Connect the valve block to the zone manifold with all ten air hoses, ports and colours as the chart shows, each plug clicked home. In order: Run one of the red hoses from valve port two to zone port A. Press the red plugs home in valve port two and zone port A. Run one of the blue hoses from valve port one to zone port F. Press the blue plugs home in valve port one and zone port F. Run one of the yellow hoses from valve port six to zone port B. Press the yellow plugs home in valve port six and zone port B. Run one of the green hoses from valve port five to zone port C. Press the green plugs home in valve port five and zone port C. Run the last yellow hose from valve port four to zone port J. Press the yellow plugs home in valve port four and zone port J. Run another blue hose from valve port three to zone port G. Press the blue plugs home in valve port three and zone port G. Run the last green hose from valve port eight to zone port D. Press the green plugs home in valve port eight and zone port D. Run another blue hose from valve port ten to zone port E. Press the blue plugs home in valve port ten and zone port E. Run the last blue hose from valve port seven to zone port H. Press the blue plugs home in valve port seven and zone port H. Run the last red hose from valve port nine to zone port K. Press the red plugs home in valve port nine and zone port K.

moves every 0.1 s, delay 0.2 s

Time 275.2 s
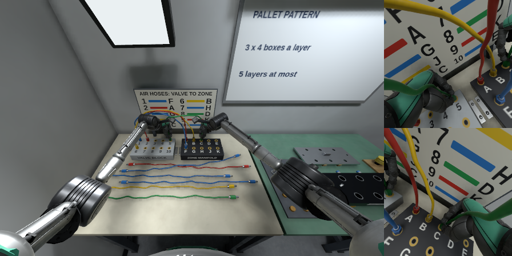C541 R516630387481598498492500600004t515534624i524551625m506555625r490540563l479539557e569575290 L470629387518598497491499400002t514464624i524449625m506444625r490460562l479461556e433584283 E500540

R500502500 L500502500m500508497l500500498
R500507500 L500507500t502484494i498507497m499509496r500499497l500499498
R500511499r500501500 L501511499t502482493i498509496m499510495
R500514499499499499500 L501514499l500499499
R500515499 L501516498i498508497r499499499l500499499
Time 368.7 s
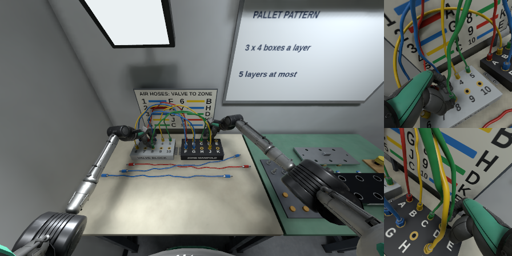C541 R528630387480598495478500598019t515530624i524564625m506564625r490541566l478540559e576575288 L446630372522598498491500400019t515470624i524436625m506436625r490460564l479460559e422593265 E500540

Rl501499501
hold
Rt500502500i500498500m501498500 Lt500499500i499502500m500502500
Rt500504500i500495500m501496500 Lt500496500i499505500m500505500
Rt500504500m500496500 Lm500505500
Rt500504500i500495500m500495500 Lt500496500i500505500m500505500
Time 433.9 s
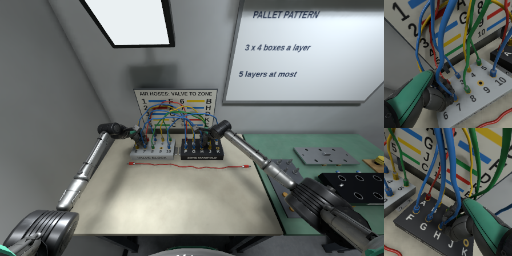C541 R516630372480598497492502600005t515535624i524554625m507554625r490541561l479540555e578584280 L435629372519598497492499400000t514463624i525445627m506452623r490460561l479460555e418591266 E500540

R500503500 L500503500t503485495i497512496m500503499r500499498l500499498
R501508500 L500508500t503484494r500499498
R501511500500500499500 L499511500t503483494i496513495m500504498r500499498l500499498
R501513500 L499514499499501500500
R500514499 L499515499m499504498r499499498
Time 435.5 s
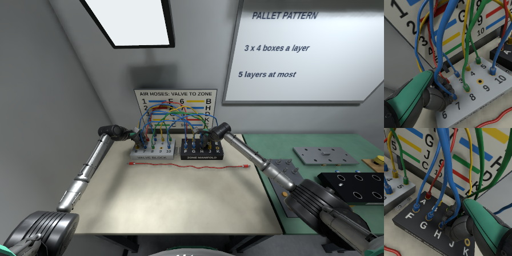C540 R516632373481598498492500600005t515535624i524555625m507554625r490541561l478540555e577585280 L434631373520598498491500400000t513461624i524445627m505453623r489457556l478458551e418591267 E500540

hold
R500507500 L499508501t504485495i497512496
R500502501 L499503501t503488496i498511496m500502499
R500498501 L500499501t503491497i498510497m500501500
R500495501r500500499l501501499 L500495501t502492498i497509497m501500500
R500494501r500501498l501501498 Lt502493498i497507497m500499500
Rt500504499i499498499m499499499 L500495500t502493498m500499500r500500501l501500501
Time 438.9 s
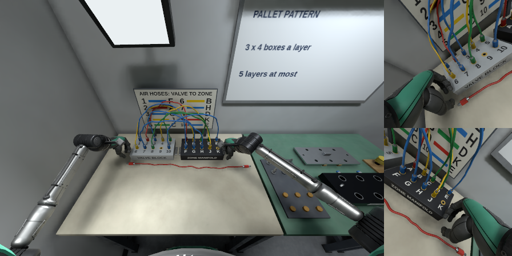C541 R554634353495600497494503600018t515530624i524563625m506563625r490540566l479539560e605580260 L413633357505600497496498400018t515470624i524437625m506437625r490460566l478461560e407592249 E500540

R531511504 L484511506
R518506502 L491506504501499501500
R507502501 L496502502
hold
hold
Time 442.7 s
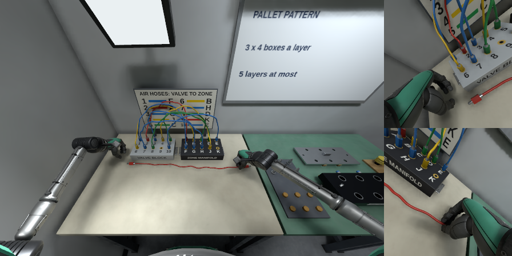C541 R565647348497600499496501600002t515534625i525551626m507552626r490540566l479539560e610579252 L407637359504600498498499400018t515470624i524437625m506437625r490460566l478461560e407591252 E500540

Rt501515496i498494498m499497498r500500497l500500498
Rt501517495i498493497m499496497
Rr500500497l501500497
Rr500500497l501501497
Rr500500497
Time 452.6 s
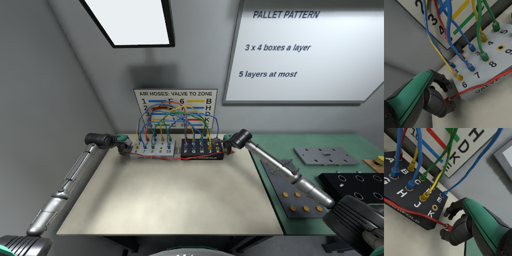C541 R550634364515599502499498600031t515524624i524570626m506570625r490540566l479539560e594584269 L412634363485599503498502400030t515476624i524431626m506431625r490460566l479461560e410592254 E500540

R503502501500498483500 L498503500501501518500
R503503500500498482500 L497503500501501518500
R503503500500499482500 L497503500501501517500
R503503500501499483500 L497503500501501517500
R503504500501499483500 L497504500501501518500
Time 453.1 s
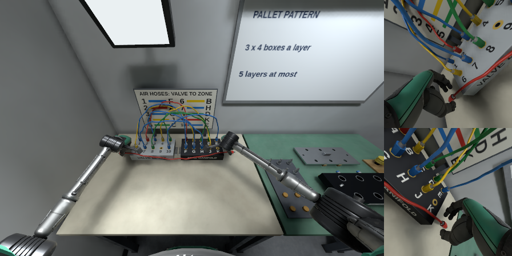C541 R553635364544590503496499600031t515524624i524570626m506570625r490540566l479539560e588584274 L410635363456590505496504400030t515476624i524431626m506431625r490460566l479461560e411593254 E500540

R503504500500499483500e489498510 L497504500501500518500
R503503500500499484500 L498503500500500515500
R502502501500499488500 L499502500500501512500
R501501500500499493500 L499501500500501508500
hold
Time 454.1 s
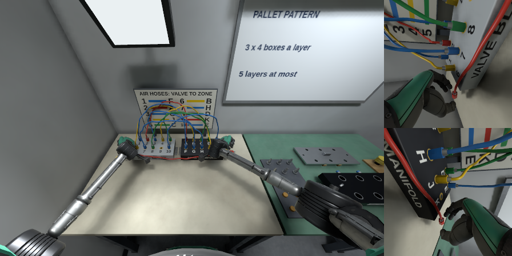C541 R556637365569572504494500600031t515524624i524570626m506570625r490540566l479539560e582583278 L407637363430571507493503400030t515476624i524431626m506431625r490460566l479461560e414594255 E500540

R499506501503497496500 L500506501503500506500
R499510502505496494500 L500509501503501508500
R499511503506495494500 L500510502503501509500
R500508502504496496500 L500508502503501507500
R500504500502498498500
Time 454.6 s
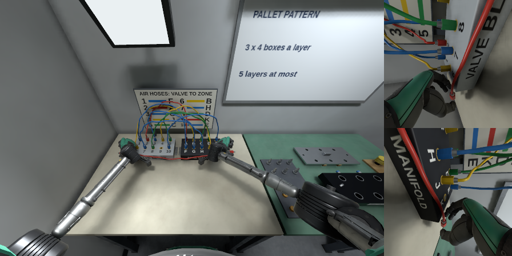C541 R555640366574567512488494599031t515524624i524570626m506570625r490540566l479539560e581584278 L407639364424564510492506401030t515476624i524431626m506431625r490460566l479461560e416595255 E500540

Li500500499
hold
hold
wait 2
R501500501
hold
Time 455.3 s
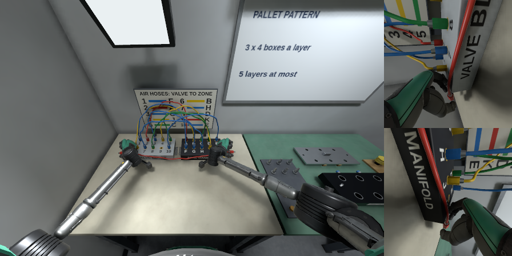C541 R556641366575565515487493599031t515524624i524570626m506570625r490540566l479539560e581585277 L407640365422562512491508401030t515476624i524431625m506431625r490460566l479461560e416595255 E500540

Li500500501
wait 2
Rt500503500i500496500m500497500 Lt500497500i500503500m500504500
Rt500504500i500494500m500496500 Lt500495500i500506500m500505500
Rt500504500i500494500m500496500 Li500506500m500505500
Rt500504500i500494500m500496500 Lt500495500i500506500m500505500
Rt500504500i500494500m500496500 Lt500496500i500506500m500505500
Ri500494500m500496500 Lt500496500i500506500m500505500
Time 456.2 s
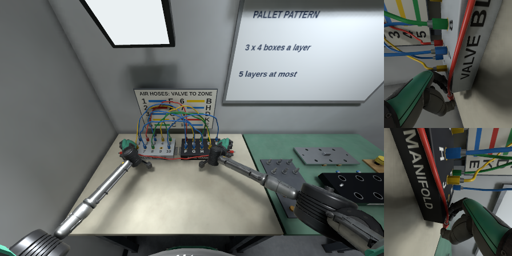C541 R556641366574565515487493599022t515528624i524564626m506566625r490540566l479539560e581585277 L407640365422562512491508401020t515472624i523437626m506436625r490460566l479461560e416595255 E500540

Rt500504500i500494500m500495500 Lt500496500i500506500m500505500
Rt500504500i500494499m500495500 Lt500495500i500507499m500505500
Rt500504500i500494499m500495500 Lt500501500i500502499m500506500
Rt500501500i499497500m500499500 Lt501496499i500504499m500502499
Rt500505498i499498499m500499499r500500499l500500499 Lt501491498i499506498m500504498r500500499l500500499
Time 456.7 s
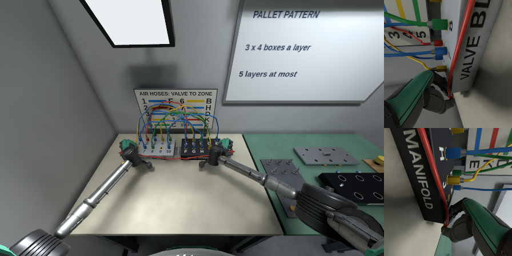C541 R556641366574565515487493599010t515532625i525555625m506559626r490540566l479539560e581585277 L407640365422562512491508401010t515469625i524444626m506443626r490460566l479461560e417595255 E500540

Rt501510497i498497499m500497498r500500497l500500497 Lt501486496i499508498m500505497r500500497l500500497
Rt501512497i499496498m500496498l501500497 Lt501486496l501500497
Rt501511497i499495498m500495498r500500497 Lr500500497
Ri499494498r500500497l501501498 Li498508497r500500497l501499497
Rl500500498
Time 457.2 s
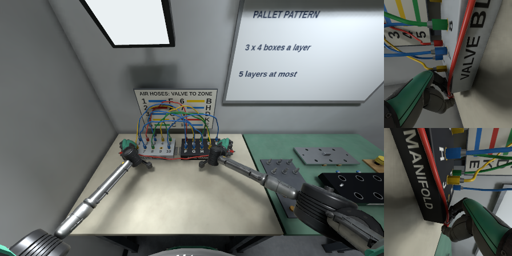C541 R556641366574565515487493599008t516534624i524555626m506559625r490540563l479539557e581585277 L407640365422562512491508401008t515467625i525445626m507444625r490460563l479461557e417595255 E500540

Rm499494498r500500497l500500498 Lr500500497
R500499500r500500497l500500498 L501499500499500500500r500499497l500500498
R500495500499500503500 L501495499499500498500
R499489500499500506500t500510497m500495498r500501498l500501498 L502488499499500495500r500499498l500500498
R498481500499500511500 L503479497498500490500t501490497i498506498m499504498r500499498l500499498
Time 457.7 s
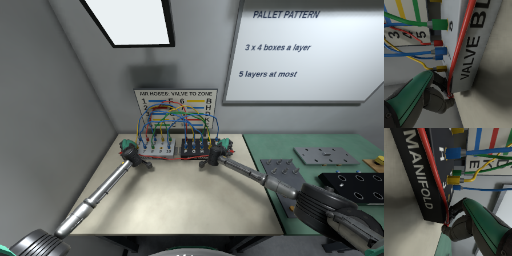C541 R555640366574565515487493599007t516534624i524554626m506559625r490540559l479540554e581584277 L407640364423563512491507401007t514467625i525445626m507444625r490459559l479460554e416595255 E500540

R496475500498500514500 L505474495498500485500
R496473500497500516500r500501498l500501499 L509473494498500483500r500499499l500499499
R495475499497500517500 L514475493497501482500t501489497m500505498r500498499l500499499
R495480499497500518500 L520479493497501482500t502488497i498507498
R496484499497500518500r499502499l500501499 L523484492497500482500i498507497m500506497
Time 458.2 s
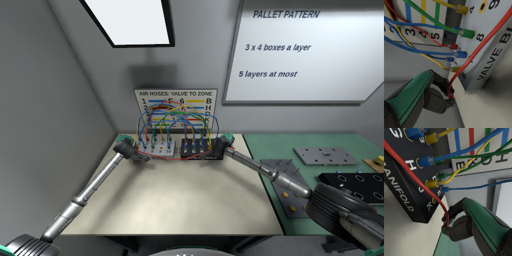C541 R553630366558581512488494599007t515534624i524554626m506559625r490541557l478541552e589582275 L411630362439579510492506401007t514467624i525445626m506444625r490458557l478459552e412594252 E500540

R496486498497500518500e513494496 L526487491497500481500t502489497m500505497
R496486498497500518500 L526486491497501481500m500506497
R496485498497500518500 L526486491498501482500t502487497
R495487498497500518500 L525488492497500482500
R495490499497500518500 L526491493497500481500t502491497i498505498m499505498
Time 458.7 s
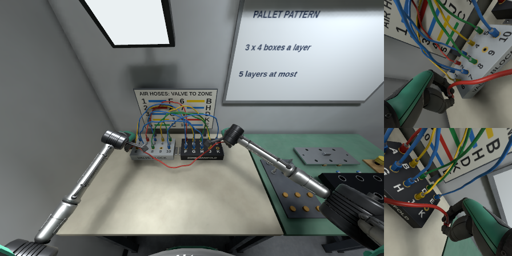C541 R549622365526596507490496599007t515534624i524554625m506559625r490543556l478542551e595579273 L426622357471596506492504400007t514467625i525446625m507443625r490457556l478458551e413595251 E500540

R494493501497500518500 L527494496497500481500t502491497i498505499
R494498503497500518500 L529499500497501482500
R493503504497501518500 L530502503497501482500r499500501l500500501
R492505505497501518500 L530505505498500482500
R492507506498500517500 L530507507498500481500
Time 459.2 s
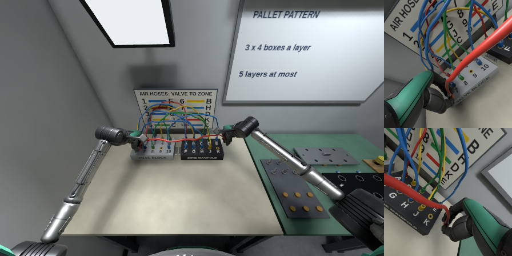C541 R545619365497600502491498600007t515534624i524554625m506559625r490543556l478542551e598580270 L440619355500600501492501400007t515467624i524445626m506444625r490457556l478458551e419597253 E500540

R493507506498500516500 L528507510498501482500
R494506506498500515500 L524507514498501484500
R496506506498500513500 L516507522498500488500
R497508507499500510500 L509508527499500490500t501489497i498507497r500500499l501500499
R498511506499500506500 L504510526499500494500t501488497m500505498
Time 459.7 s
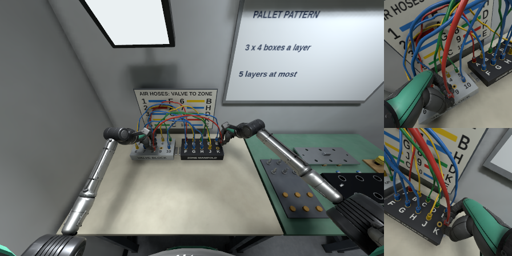C541 R540623368469595498491500600007t515534624i524554625m506559625r490543556l478542551e596582269 L456623361531595497491500400007t515467624i524445626m506444625r489457557l478458552e427598258 E500540

R499513506500500503500 L501513520500500497500t501487496i498507497m500506497
R499512504 L501512512
R499509502 L501510505t501491497i499505498m500504498
R500505501
Lt502490497i498506498
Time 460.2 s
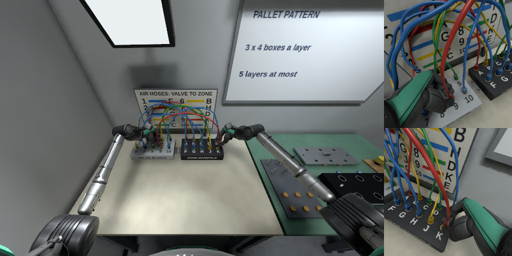C541 R539628371461592497491500600007t515534624i524554625m506559625r490543556l478542551e593584270 L458628371538592496491499400007t514467624i524446626m506444626r490457556l478458551e430595265 E500540

Lt502489497m500505498
Lt502488497i498507498
Lt502487497
hold
R499500500 Lm500506497
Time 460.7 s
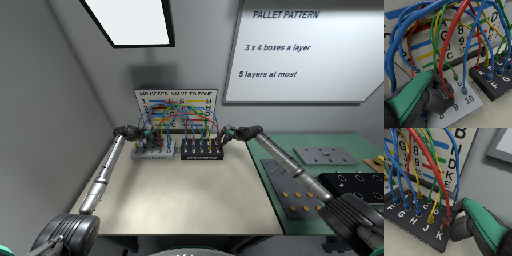C541 R539629371461592497491500600007t515534624i524554625m506559625r490543556l478542551e593584270 L458629371538592497491500400006t515466624i524445626m506444626r490457556l478458551e430595265 E500540

Li498508497
hold
hold
hold
hold
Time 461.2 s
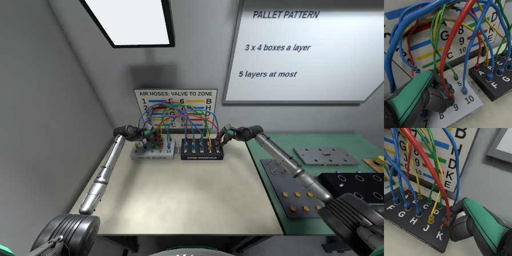C541 R539629371461592497491500600007t515534624i524554625m506559625r490543556l478542551e593584270 L458629371538592497491500400006t515466625i525446626m506444626r490457556l478458551e430596265 E500540

hold
R499501500498500501500 L501502501500500503500
R498502501496500503500 L502502502500500506500
R498503501496500503500 L502502502500500507500
R499504501 L501503501500500505500
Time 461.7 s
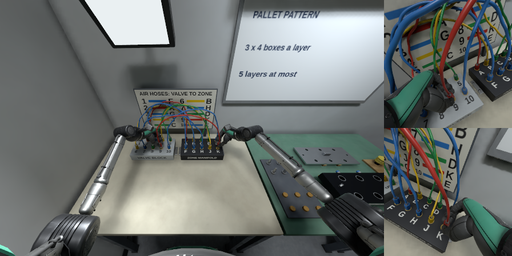C541 R539629371460592495491501600007t515534624i524554625m506559625r490543556l478542551e592584271 L458629371535594497491500400006t515466625i525446626m506444626r490457556l478458551e430595266 E500540

R500504501499500500500 L501504501
R501504501 L501505500500500501500
R500504501 L500506500
R500505500 L500507500
R500504500 L500507500
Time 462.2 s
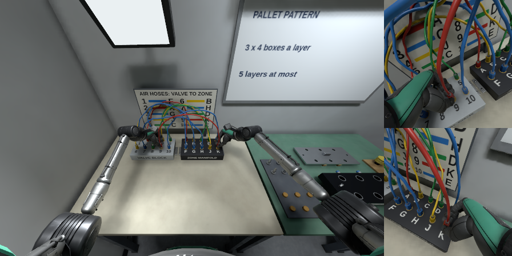C541 R538631371459591492491504600007t515534624i524554625m506559625r490543556l478542551e591584272 L458630372529596498492501400006t515466625i525446626m506444626r490457556l478458551e430596266 E500540

R500503500 L500507499
R500503500i499496499m500494497
hold
hold
hold
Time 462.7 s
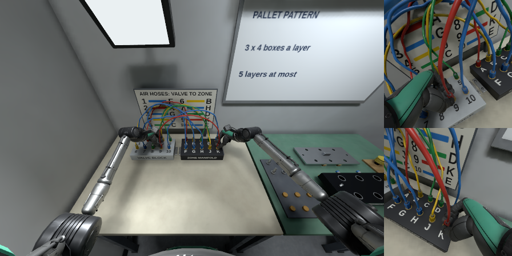C541 R538633372458591493491504600007t515534624i524554626m506559625r490543556l478542551e591584272 L458631372529596499491501400006t515466625i525446626m506444626r490457556l478458551e430596266 E500540

hold
hold
hold
hold
R499503501498500500500t501513496i499494498m499492497 L499507499498500498500t502483494i497509496m500508496
R499505502496500499500t501514495 L499509499498500497500t502482494i497510496
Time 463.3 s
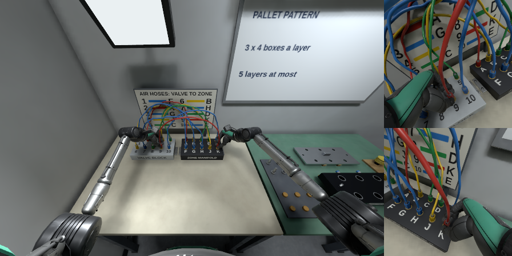C541 R538633371458591493491504600007t515534624i524554626m507559625r490543556l478542551e591584272 L458631372529596499491501400006t515466625i525446626m506444626r490457556l478458551e430596266 E500540

R499507501 L499511499m500509496
R500509500 L499512499
L500512499
R500506500499500500500
hold
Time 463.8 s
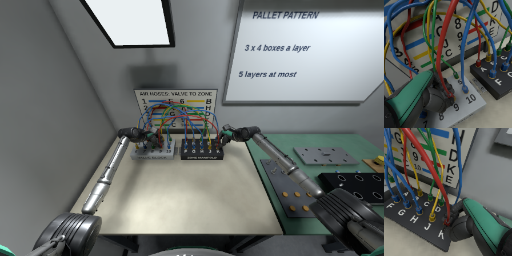C540 R538634372459591490491507599006t516535624i525554626m506559625r490543556l478542551e589584273 L458633373531595499491501400006t515466625i525446626m506444626r489457556l478458551e430596266 E500540

hold
hold
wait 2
L500510498t502480493i497511496m499510495
L500511498499500498500
Lt502479493
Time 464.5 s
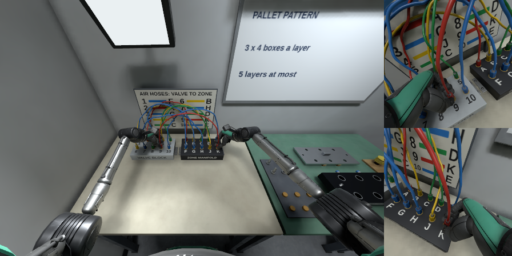C540 R538634372459591490491507599006t516535624i525554626m506559625r490543556l478542551e589584274 L458633373531595499491501400006t515466625i525446626m506444626r489457556l478458551e430596266 E500540

Rt499513496i498494497 L499511498
hold
hold
L499512498498500498500t503478492i496512496m500511495
L498513498499500497500t503477491i496512495
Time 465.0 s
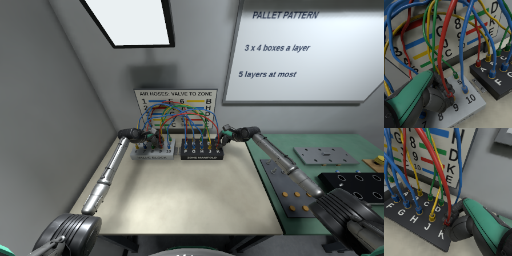C540 R538634372459591490491507599006t515535624i524553625m506559625r490543556l478542551e589584274 L458633373532595499491502400005t515466625i525446626m506444626r489457556l478458551e430596266 E500540

hold
Lm499511494
hold
L500512498
R500501502500500500500 L499501502500500500500
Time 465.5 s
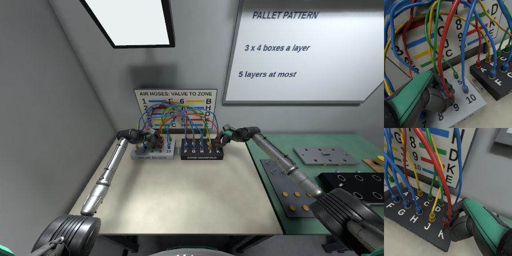C540 R538634372459591490491507599006t515535624i524553625m506559625r490543556l478542551e589584274 L458633373534594500491504400005t515466624i525447626m506444626r489457556l478458551e430596266 E500540

hold
hold
hold
hold
R500500501 L500500501500500500500
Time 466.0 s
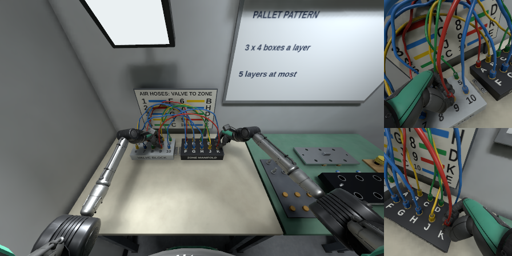C541 R538634372459591490491507599006t515535624i524553625m506559625r490543556l478542551e589584273 L458633373533594501490504401005t515466624i525447626m505445625r490457556l478458551e430596265 E500540

hold
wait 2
Rt500510497i498496499m500494498
Rt500503499i499499499m500498499 Lt502483494i497507497m500506496r500501502l500501501
Rt500499500i500501500m500501500 Lt501495498i499497499m501498498r500501504l501502505
R500501501t500499500m500501500 Lt500503500i499490500m501492500r501503507
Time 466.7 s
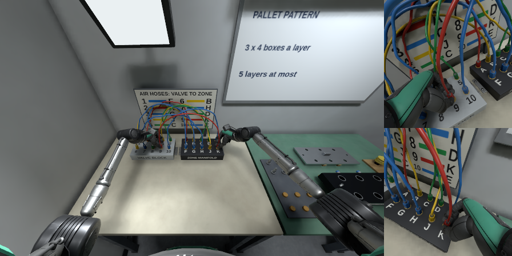C541 R538634372459591490491507599007t515535624i524554625m506559625r490543556l478542551e589584273 L458632372533595501490504401005t515466624i525447626m505445625r490457556l478458551e430596265 E500540

Rt500498500i501502500m500502500 Lt500505500i500489500m501491500r500502509l500501504
Rt500498500i500502500m500502500 Li500491500m501491501r500501508l500500502
Rt500496500i500504500m500504500 Lt501503500i499496500m501493501r500499506l500500502
Rt500497500i500504500m500502500r500500501l500500501 Lt501501500i499500500r500498505
Rt500499500i500507500r500498504l500498503 Ll500500502
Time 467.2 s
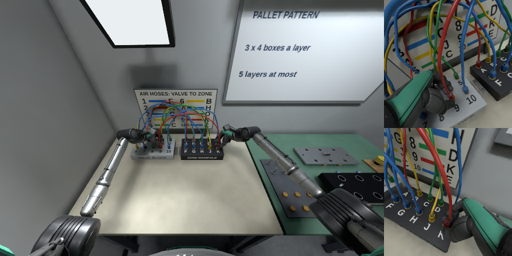C541 R538634372459591490491507599012t515532624i524556625m506561625r490543556l478542551e589584273 L458632373533594501491505401019t514470624i525435626m506436625r490461564l478461556e430596265 E500540

Rr500499504l501498505 Lt500499500r499498504
R500500501500500499500m500501500r500498507l501499503 L500503502i500501500m500499500l500500502
R499499500500500496500l501499504 L500505500497500501500l501500501
R499498500502500492500r500500503l501499504 L501505499496500504500m499500500r500498503
R500494500503500490500r500500502 L501500500496500506500
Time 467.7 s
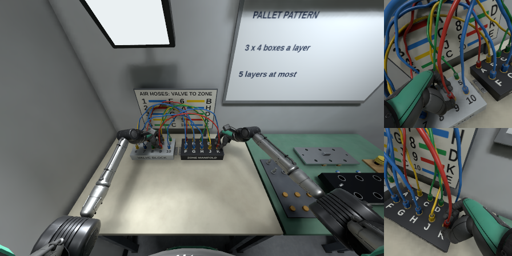C541 R538634372460591490492507599019t515530624i524564625m506564625r490541562l478540555e589584273 L458632373533594501491505400020t515470624i524436626m507434625r490461567l478461559e430596265 E500540

R500491501504499488500i499500500r500500502l500500502 L501495502497500507500m500501500r500498502
R499490501504499488500l500500501 L501492502497500507500r500498501
R499491502504500490500 L501491502498501506500m500501500
R500495501502500494500 L500493502499501504500
hold
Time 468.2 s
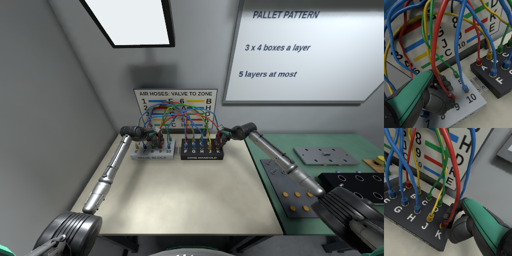C541 R539630372478597496492502600019t515530624i523564625m506564625r490540565l479539559e590583274 L458631372522598497492499400019t515470624i524436626m506436625r490459568l479461559e431595267 E500540

hold
Lr499499500
Lr499500499
L499498501m501498501
L499497501
Lr500500499
Lr500501499
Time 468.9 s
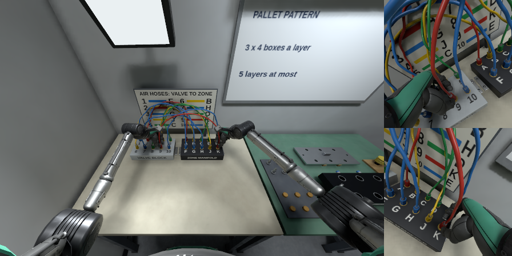C541 R539629372481598497492501600019t515530624i523564625m506564625r490540566l479539559e590582274 L458629372520598497491498400018t515470624i524436626m506437625r489458568l479461559e431595267 E500540

Lm500498500r501501499
hold
Rt500502500i500498500m500497500 Lt500498500i500503500m500503500
Rt500504500i500496500m500495500 Lt500495500i500506500m500505500
Ri500496500 Lm500505500
Rt500504500i500495500m500495500 Lt500496500i500506500m500505500
Rt500503500i500495500m500495500 Lt500496500i500506500m500505500
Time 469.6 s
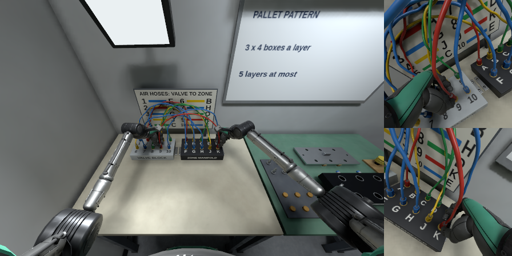C541 R539629372481598497492501600014t515532624i523561625m506561625r490540566l479539559e590582274 L458629372520598497491498400011t515467624i524440626m506441625r490459567l479461559e431595267 E500540

Rt500499500i500495500m500495500 Lt500496500i500506500m500505500
Ri500495500m500495500 Lt499500500i500507500m500500499
Ri500495500m501500500 Li500507499
Rt500502500i500499500m500499500 Lt500494498i499503498m500504498r500500499
Rt500507498i500499499m500498498r500500499 Lt501488497i498504498m499507498r500500497l500500498
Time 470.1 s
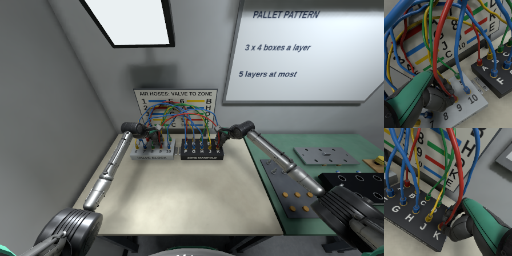C541 R539629372481598497492501600007t515532624i524554626m506554626r490540566l479539559e590582274 L458629372519598497491498400004t515466625i524448626m507444626r490459567l479461559e430594268 E500540

Rt500509498m500496498r500500497l500500498 Lt502485496i498504498m499508498
Ri499497499m500496498 Lm499508497r500500497l501500497
Rt500508498i499496499m500495498r500500497l501500497 L500501500t502486495i498506498m500509496r500500497
Rt500509498m499494498r500500497 Lt502484494i498507497m499510495l501499498
Rt500510497i499495498l501501498 Lt502482494i498508497m499511495r500500497l500500498
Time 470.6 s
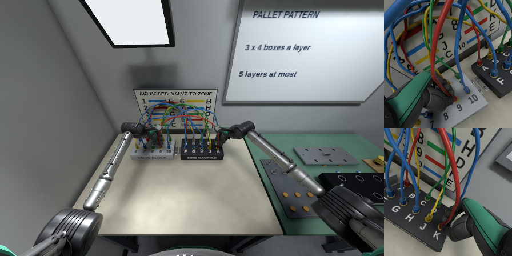C541 R539629372481598497492501600005t516535624i524554625m506555625r490540563l478539557e590582274 L458629372519598497491499400002t515463625i524449625m506444626r490460563l479461557e430594268 E500540

Rt501512496m499493497r500500497l500501498 Lr500500497l500500498
Rt501513496i499494498l500501498 Lt503482494m500512495l500500498
Rt501514496m500492497r500501497l500501498 Lt503482493r500500497l500499498
Rl500501498
Rt501515495i498493497m500491496r500501498l500501498
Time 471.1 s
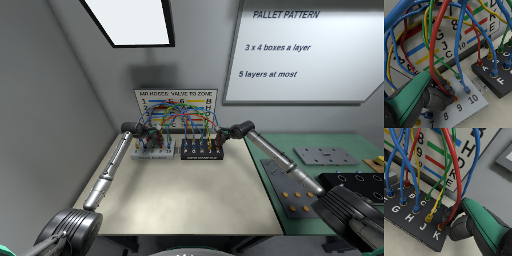C541 R539629372481598497492501600003t515536624i524553625m506554626r490540559l479540554e590582274 L458629372519598497491499400000t514462625i524450625m507444627r491460559l479460554e430594268 E500540

Rt501517494i498492497m500490495r500501498l500501498 Li497508497m498513494r499499499l500499498
R500506500i498491497m499489495 L502505499
R500511499r500501499 L502510499
R500514498t501518494r500501499 L501513498r500499499
R500516498 L501515497
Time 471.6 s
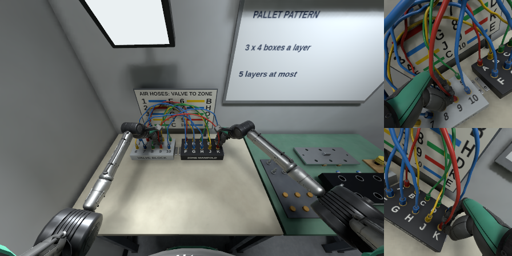C541 R539630373481598498492500600002t515536624i524552625m506554626r490542556l478542551e590582274 L458629373519598498491499400000t514463624i523451625m506444627r490459557l478459551e431595268 E500540

R499516498 L501516497
R499516498 L501517497r500498499
R499516498 L501517496
R500513498 L501517495
R500513499
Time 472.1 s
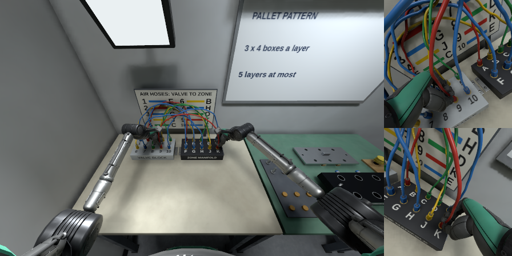C540 R539631372481598499492500600000t516538624i525553626m505553626r490543556l478542551e590583274 L458629373519598500491501400000t514463624i523451625m506444626r490457556l478458551e430595268 E500540

R499513500 L501517497
R499513501 L501517498
hold
L501517498
hold
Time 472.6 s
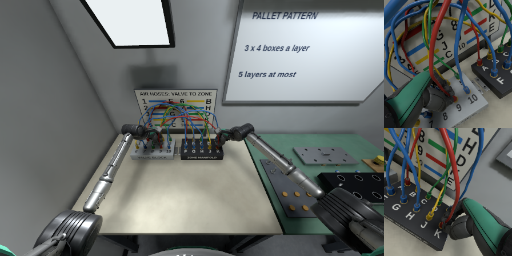C540 R539631373481598499492500600000t516538624i525553626m505553626r490543556l478542551e590583274 L458629373519598500492502400000t514463624i523451625m506444626r490457556l478458551e430595268 E500540

hold
hold
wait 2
R499510501 L502513498
R499509501 L503510498
R499511500 L503512498
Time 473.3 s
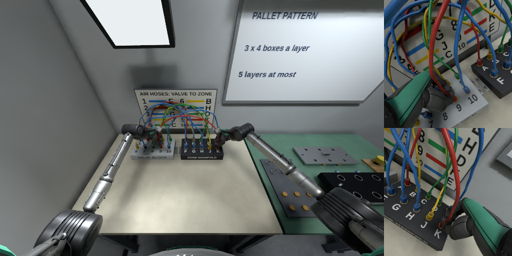C540 R539631373481598499492500600000t516538624i525553626m505553626r490543556l478542551e590583274 L458629373519598499492501400000t514463624i523451625m506444626r490457556l478458551e431595268 E500540

R499513500 L503514498
R498514499 L503515497
R498515499 L503516497
L503515498
L503515498
